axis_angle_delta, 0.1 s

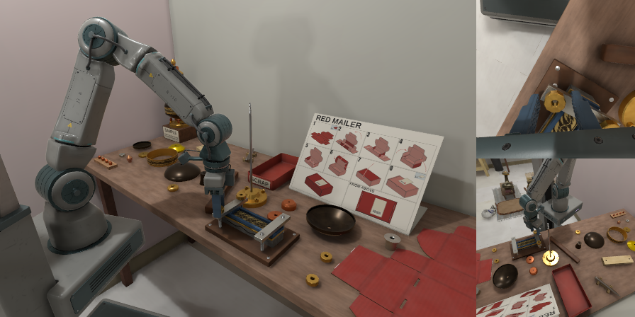R 187 -378 79, 0 1 -100, 98 20 0, 43. Base. Camera -451 -653 528, 87 29 -40, 31 -95 -3

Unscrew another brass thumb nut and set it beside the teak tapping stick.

position: 0.0 0.0 0.0; rotation: -0.15 -0.01 0.99 0.1; gripper: 0.3
